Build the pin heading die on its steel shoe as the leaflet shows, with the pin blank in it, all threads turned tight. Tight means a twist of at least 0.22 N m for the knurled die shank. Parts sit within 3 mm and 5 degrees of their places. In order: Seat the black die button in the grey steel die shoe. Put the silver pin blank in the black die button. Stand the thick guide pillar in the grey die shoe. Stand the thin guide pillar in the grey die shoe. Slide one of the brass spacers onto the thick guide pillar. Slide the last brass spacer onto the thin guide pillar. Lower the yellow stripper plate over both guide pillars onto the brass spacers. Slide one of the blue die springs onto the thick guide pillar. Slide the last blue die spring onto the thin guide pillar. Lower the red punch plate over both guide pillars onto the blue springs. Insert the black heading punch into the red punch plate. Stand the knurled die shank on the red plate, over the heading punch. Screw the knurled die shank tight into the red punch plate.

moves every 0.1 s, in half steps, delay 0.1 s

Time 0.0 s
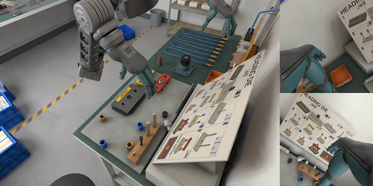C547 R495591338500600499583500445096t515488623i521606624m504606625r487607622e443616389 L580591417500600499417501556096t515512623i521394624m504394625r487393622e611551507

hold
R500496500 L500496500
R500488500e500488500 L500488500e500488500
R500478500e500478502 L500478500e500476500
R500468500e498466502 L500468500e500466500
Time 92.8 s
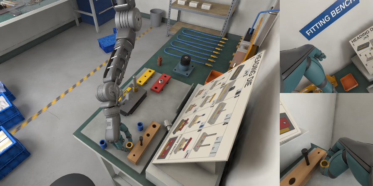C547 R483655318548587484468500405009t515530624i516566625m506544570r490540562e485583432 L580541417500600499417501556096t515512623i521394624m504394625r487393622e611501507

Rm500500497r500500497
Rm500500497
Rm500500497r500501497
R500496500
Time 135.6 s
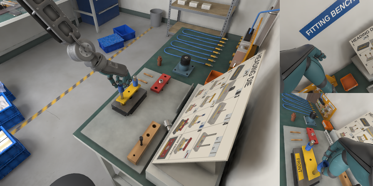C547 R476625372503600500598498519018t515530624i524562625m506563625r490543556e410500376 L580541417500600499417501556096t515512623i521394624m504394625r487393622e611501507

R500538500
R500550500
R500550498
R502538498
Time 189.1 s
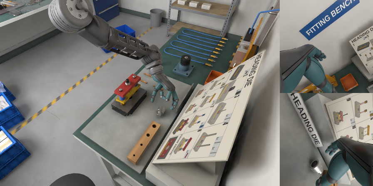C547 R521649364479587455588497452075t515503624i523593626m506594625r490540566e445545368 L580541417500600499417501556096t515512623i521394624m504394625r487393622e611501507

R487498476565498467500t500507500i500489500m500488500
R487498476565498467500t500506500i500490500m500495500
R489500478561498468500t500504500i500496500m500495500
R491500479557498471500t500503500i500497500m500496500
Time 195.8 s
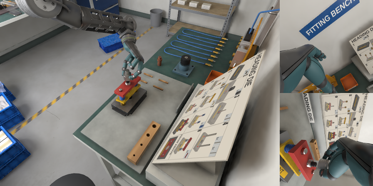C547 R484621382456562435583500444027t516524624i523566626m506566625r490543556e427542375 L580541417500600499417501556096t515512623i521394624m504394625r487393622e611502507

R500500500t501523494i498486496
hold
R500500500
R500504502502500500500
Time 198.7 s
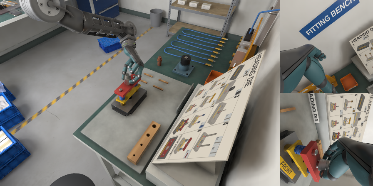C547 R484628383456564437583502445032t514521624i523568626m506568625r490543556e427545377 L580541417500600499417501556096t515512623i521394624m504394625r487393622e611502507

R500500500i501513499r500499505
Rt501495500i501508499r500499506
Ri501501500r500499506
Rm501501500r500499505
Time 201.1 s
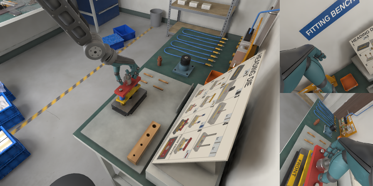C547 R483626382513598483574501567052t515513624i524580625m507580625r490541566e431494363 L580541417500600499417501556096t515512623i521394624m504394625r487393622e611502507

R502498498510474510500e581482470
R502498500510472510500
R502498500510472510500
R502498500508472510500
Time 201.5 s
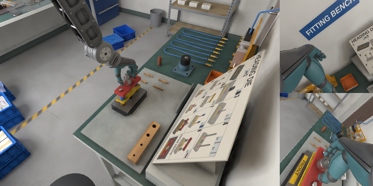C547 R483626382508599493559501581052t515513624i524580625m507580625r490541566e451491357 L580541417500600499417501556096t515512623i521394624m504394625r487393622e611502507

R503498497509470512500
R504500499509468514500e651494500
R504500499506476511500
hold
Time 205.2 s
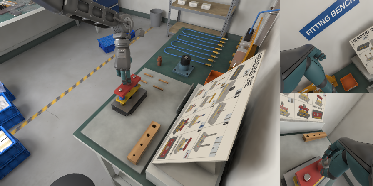C547 R483625383500600501476501403025t514527624i525566625m507568625r490542556e419532375 L580541416500600499417501556096t515512623i521394624m504394625r487393622e611501507

R498502500500614500500
R498500500498588502500
R496500501498544502500t505534486i496480493
hold
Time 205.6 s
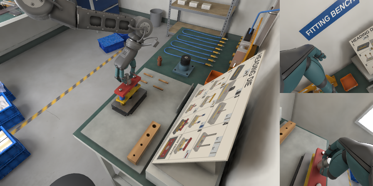C547 R483625383501600501420501440025t517528624i525567626m507568625r489543556e420548384 L580541416500600499417501556096t515512623i521394624m504394625r487393622e611501507

hold
hold
R500500502500500500500
hold
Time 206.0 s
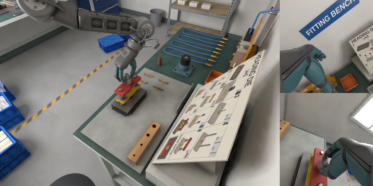C547 R483625383501600501419501441025t517528624i524567626m507568625r489543556e420548384 L580541416500600499417501556096t515512623i521394624m504394625r487393622e611501507

hold
hold
Rt501521493i498487496m499489496
Rt500504499i500498499m500498499
Rt500498500i500502500m500502500
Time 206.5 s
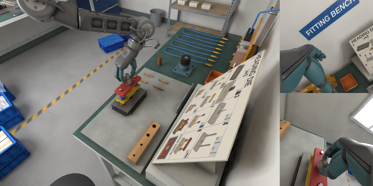C547 R483625383501600501419502441026t517528624i524569626m506569625r489543556e420548384 L580541416500600499417501556096t515512623i521394624m504394625r487393622e611501507

Rt500496500i500503500m500503500
Rt499491500i499506500m500506500r500499502
Rt499490500i499507499m500508499r500499505
Rt498494500m500505499
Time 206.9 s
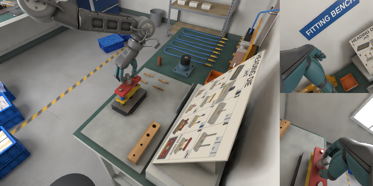C547 R483626384501600502419502441041t517520624i524576626m507576625r489542558e420548385 L580541417500600499417501556096t515512623i521394624m504394625r487393622e611501507

Ri500501500m499500500r501499505
Ri500498500m500498500r501499505e497504507
R500500498498502500500r500499504e490522531
Rm500499500r500499503e485536552
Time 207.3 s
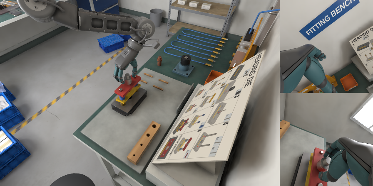C547 R483625383501600501419501442044t515517624i523576625m506576625r490541564e419550387 L580541417500600499417501556096t515512623i521394624m504394625r487393622e611501507

Re483540561
R498500500e485538565
Re490538568
Re495538571
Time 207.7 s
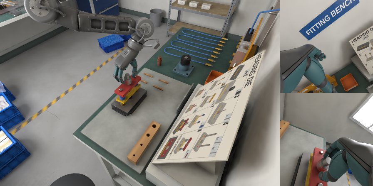C547 R483625383501600501418501442044t515517624i523576625m506576625r490540566e415558401 L580541417500600499417501556096t515512623i521394624m504394625r487393622e611501507

Re499536572
R500500502e504534573
Re508532574
R500502502500500500500e512532575
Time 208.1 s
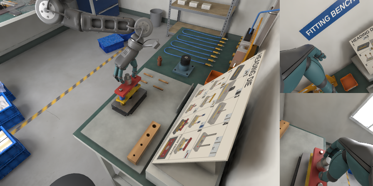C547 R483625383501600501418501442044t515517624i523576625m506576625r490540566e416565416 L580541417500600499417501556096t515512623i521394624m504394625r487393622e611501507

Re516530574
R502500500e521528575
Re525524576
Re529522578
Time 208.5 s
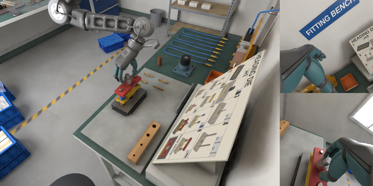C547 R483625383501600501418501442044t515517624i523576625m506576625r490540566e420571433 L580541417500600499417501556096t515512623i521394624m504394625r487393622e611501507

Re533520577
R500500502e539518575
Re543514575
R502502500e540510561
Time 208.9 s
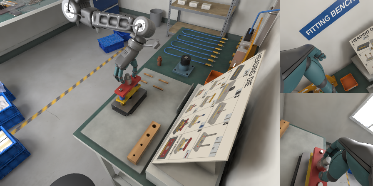C547 R483625383501600501418501442043t515517624i523576625m506576625r490540566e428575449 L580541417500600499417501556096t515512623i521394624m504394625r487393622e611502507

R501502496e520504524
R499502494500486500500e484492491
R497500495500446500500
R498500498500408500500
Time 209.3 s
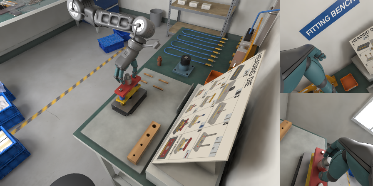C547 R483626382500600501429501429043t515517624i523576625m506576625r490540566e424573450 L580541417500600499417501556096t515512623i521394624m504394625r487393622e611501507

R496500501500392500500
R498500500500388500500
R498500498502388498500
R498500500502394498500e417372393
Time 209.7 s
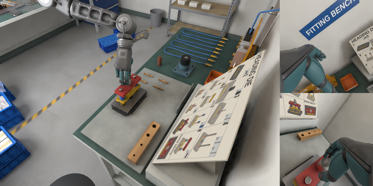C547 R482626382499600500502500400043t515517624i523576625m506576625r490540566e399551436 L580541417500600499417501556096t515512623i521394624m504394625r487393622e611501507

R500500502502418498500
R502500502502438500500e479456496
R503502503502448500500e495500573
R499502504502452498500e504512583
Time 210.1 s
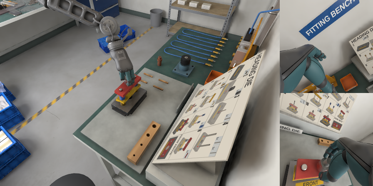C547 R483626382499600501551501414043t515517624i523576625m506576625r490540566e393539433 L580541417500600499417501556096t515512623i521394624m504394625r487393622e611501507

R498500498502448498500e504508556
R500500498500442500500e502504526
R500500500500438500500e500500500
R500500500500436500500e497494476
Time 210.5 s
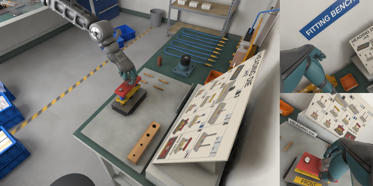C547 R483626382499600500581501442043t515517624i523576625m506576625r490540566e393540439 L580541417500600499417501556096t515512623i521394624m504394625r487393622e611501507

R500498500500432500500e494488454
R500498500500428498500e494484434
R500500500502422498500e496480415
R500500500502410500500e507486402
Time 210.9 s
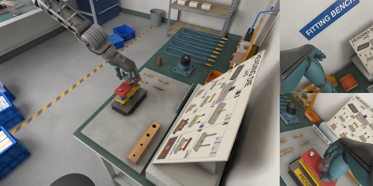C547 R482626382500600500600500490043t515517624i523576625m506576625r490540566e392537426 L580541417500600499417501556096t515512623i521394624m504394625r487393622e611502507

R502498500502400500500e521506409
R502498500502392500500e534536431
R502500502502388500500
R502500502502388500500
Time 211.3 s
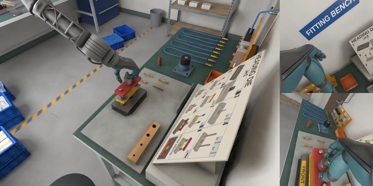C547 R483626382500600500578500562043t515517624i523576625m506576625r490540566e398540408 L580541417500600499417501556096t515512623i521394624m504394625r487393622e611501507

R500498498500388500500
R500500500502388500500
R500500500502388500500
R500498498500390500500e569494421
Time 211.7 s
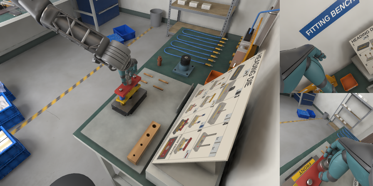C547 R483626382501600500507500600043t515517624i523576625m506576625r490540566e411537385 L580541417500600499417501556096t515512623i521394624m504394625r487393622e611501507

R498500500500390500500
R500500502500390500500
R502500500500390502500
R502500500500390502500
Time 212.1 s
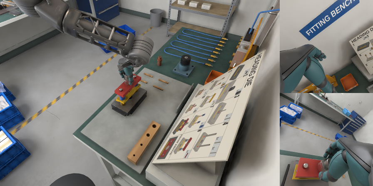C547 R482626382500600500432501573043t515517624i523576625m506576625r490540566e423540376 L580541417500600499417501556096t515512623i521394624m504394625r487393622e611501507

R502500502502388500500
R502500502500388500500e532494477
R502500500500396500500e532474466
R500498500500428500500
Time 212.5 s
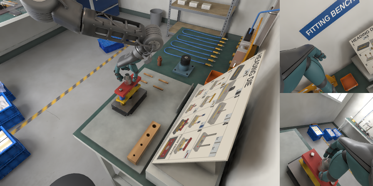C547 R483626382501600500400501501043t515517624i523576625m506576625r490540566e430539371 L580541417500600499417501556096t515512623i521394624m504394625r487393622e611501507

R498500502500460502500e510488488
R498502502500476502500e510488488
R502500500500478500500e516478480
R500500502502480500500e523470474
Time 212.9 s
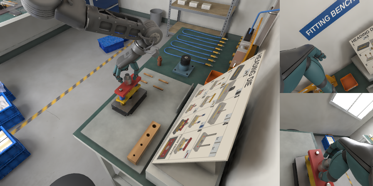C547 R483626382500600500403500476043t515517624i523576625m506576625r490540566e433536368 L580541417500600499417501556096t515512623i521394624m504394625r487393622e611501507

R500500502502480500500e530464471
R500500500500480500500e533464472
R500500498500478500500e535464474
R500500500500478500500e536466476
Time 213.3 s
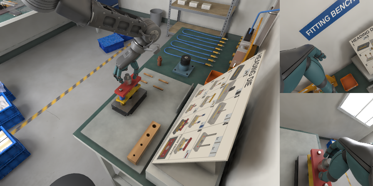C547 R483626382500600500408500461043t515517624i523576625m506576625r490540566e440529362 L580541417500600499417501556096t515512623i521394624m504394625r487393622e611501507

R498500498500480500500e538466477
R498500498500486500500
Re511488494
R496500501500498502500
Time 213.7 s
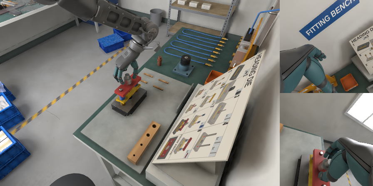C547 R483626382501600500412501452043t515517624i523576625m506576625r490540566e445524359 L580541417500600499417501556096t515512623i521394624m504394625r487393622e611501507

hold
Rt500502500i500498500m500498500
Rt500504500i500496500m500496500
Rt500504500i500496500m500496500
R500502500t500504500i500496500m500496500
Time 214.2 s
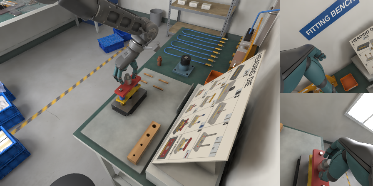C547 R483626382500600500412500452038t515520624i523573625m506573625r490540566e446524359 L580541417500600499417501556096t515512623i521394624m504394625r487393622e611501507

Rt500503500i500496500m500496500
Rt500503500i500496500m500496500
Rt500499500i500496500m500496500
Ri500496500m500496500
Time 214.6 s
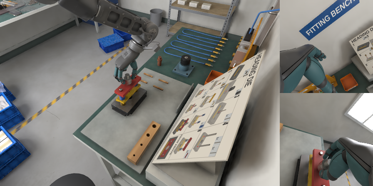C547 R483626382500600500412500452031t515522624i523568625m506568625r490540566e446524359 L580541417500600499417501556096t515512623i521394624m504394625r487393622e611501507

Ri500496500m501500500
Ri500496500m500501500
Ri500496500
Rt500509499i500496499m500495499
Rt501520496i499492497m500490497r500500497
Rt501517496
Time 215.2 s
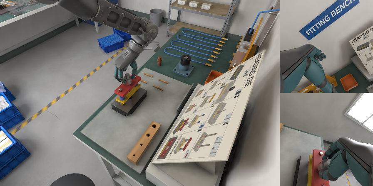C547 R482626382500600500412500452027t515523624i524564625m506566625r490540566e446524359 L580541417500600499417501556096t515512623i521394624m504394625r487393622e611501507

Rt501520495i498491497m499491496r500500497
Rt502523493i498489496m499489495r500500497
Ri498488496m499488495
Rt502525493i498487496m500487496r500500497
Rr500501497
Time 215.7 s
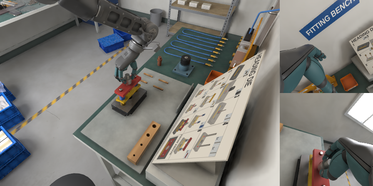C547 R483626382500600500412500452025t515524624i523564625m506566625r490540560e446524359 L580541417500600499417501556096t515512623i521394624m504394625r487393622e611501507

Rm500487495
Rt502525492r500501498
hold
R500500502500502500500r500501498
R500500500500532500500
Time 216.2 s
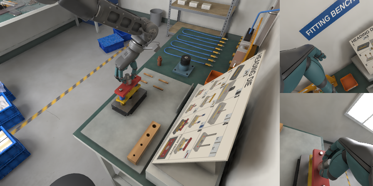C547 R483626382500600500412500452025t515524624i523564625m507566625r490542557e446524359 L580541417500600499417501556096t515512623i521394624m504394625r487393622e611501507

R500500500500576500500
R500500500500604498500
R500500502500612498500t502527491i498486495m499485494r500501500
R500500502500612500500t503531489i498484494m499483493
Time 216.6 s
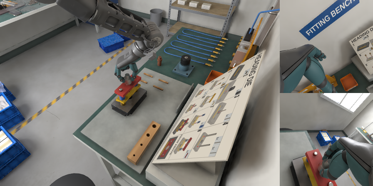C547 R482626382500600500401500517025t515525624i523564625m507566625r490543556e443522359 L580541417500600499417501556096t515512623i521394624m504394625r487393622e611501507

R502500500500610500500t503534487i498482494m499482492
R502500500500610498500
R502500500500610498500t504534487m498481492
R500500500500610498500
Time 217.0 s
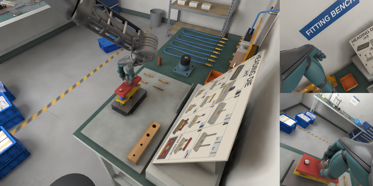C547 R482626382500600500445500584024t514525624i524563625m507566625r490543556e435518361 L580541417500600499417501556096t515512623i521394624m504394625r487393622e611501507

R502500500500612498500
R500500500500612498500
R500500500498610498500
R500500500498610498500
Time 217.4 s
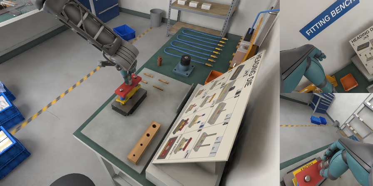C547 R483626382500600500524500597024t515525624i524563625m506566625r490543556e424510366 L580541417500600499417501556096t515512623i521394624m504394625r487393622e611501507

R500500498500610498500e453462531 Le502500500
R498500498500610498500
R500500500498610498500
R498500500498598500500
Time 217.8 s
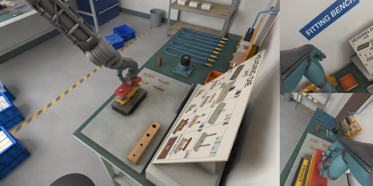C547 R483626382500600500588500548024t515525624i524563625m506566625r490543556e416503372 L580541417500600499417501556096t515512623i521394624m504394625r487393622e611501507

R496500499498580500500
R496500501498568500500
R497500503500574500500e453522549 Le500500498
R497502503500590502500e472520533
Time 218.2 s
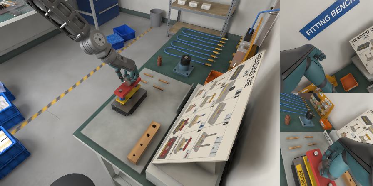C547 R483626382499600500600501492024t515525624i524563625m506566625r490543556e406505381 L580541417500600499417501556096t515512623i521394624m504394625r487393622e611501507

R498500502498604500500e510514490
R498500502498606500500e550512448
R498500502498590500500e566516436
R497500505498548500500
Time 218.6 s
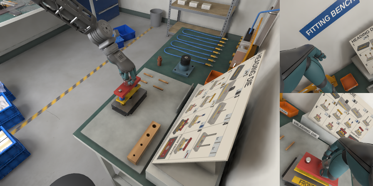C547 R483626381500600500569500428024t515525624i524563625m506566625r490543556e413508374 L580541417500600499417501556096t515512623i521394624m504394625r487393622e611501507

R497500505500514502500
hold
hold
R499500504500498500500t502522493i498489496m500489495
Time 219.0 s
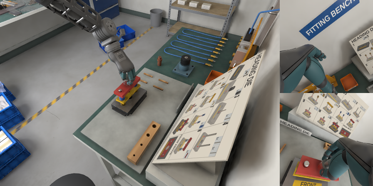C547 R483626382500600500564500423024t515525624i524563625m506566625r490543556e415509373 L580541417500600499417501556096t515512623i521394624m504394625r487393622e611501507

Rt500504499i500498499m500498499
Rt500498500i500502500m500502500
Rt500496500i500503500m500503500
Rt500493500i500509500m500507500r500499501
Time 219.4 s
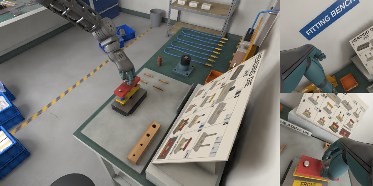C547 R483626382500600500564500423030t515522624i525566626m506569626r490543556e415509372 L580541417500600499417501556096t515512623i521394624m504394625r487393622e611501507

Rt500493500i499512500m500510500r500498505
Rt500496500r500497507
Rt500499500i499503500m500502500r500498506
Rt500501500r500499505
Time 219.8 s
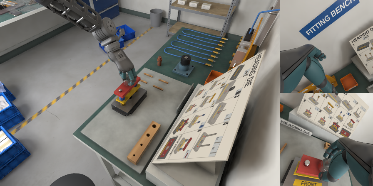C547 R482626382500600500564500423046t515517624i524577626m506578626r490540563e415509373 L580541417500600499417501556096t515512623i521394624m504394625r487393622e611501507

R502498500e505498495
R504498499500484500500r500500502e498492500
R502500500500442500500e479476515
R500500498500406500500
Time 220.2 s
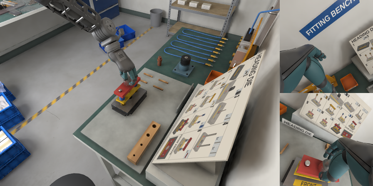C547 R483626382500600500577500436044t515517624i523576626m506576626r490540566e413506374 L580541417500600499417501556096t515512623i521394624m504394625r487393622e611501507

R498500498500390500500
R500500500502390500500
R496500501502394502500e479510517
R493500497500396502500e497520505
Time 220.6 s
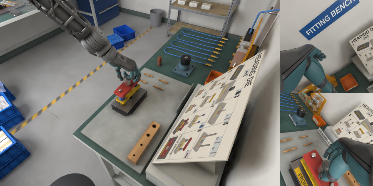C547 R483626382499600500599501510044t515517624i523576626m506576626r490540566e409504378 L580541417500600499417501556096t515512623i521394624m504394625r487393622e611502507

R498498498500394500500e525514472
R503498497502392500500
R504500499502390500500
R502500500502390500500
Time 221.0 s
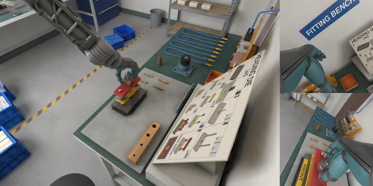C547 R483626382501600499562500578044t515517624i523576626m506576626r490540566e417507371 L580541417500600499417501556096t515512623i521394624m504394625r487393622e611501507

R500500500500390502500
R500500500500390502500
R500500500500390502500
R502500500500390502500
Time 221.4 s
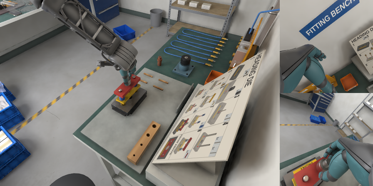C547 R483626382501600500486500599044t515517624i523576626m506576626r490540566e430512363 L580541417500600499417501556096t515512623i521394624m504394625r487393622e611501507

R502500500500388502500
R502500500500388502500e567520477
R500500500500390500500
R502500500500390500500e556512486
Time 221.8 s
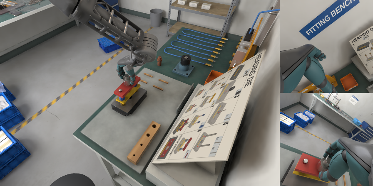C547 R483626382501600501418500557044t515517624i523576626m506576626r490540566e443517358 L580541417500600499417501556096t515512623i521394624m504394625r487393622e611501507

R500500502498390500500
R502500502498390500500
R500500502500390500500e518518500
R500500502500400500500
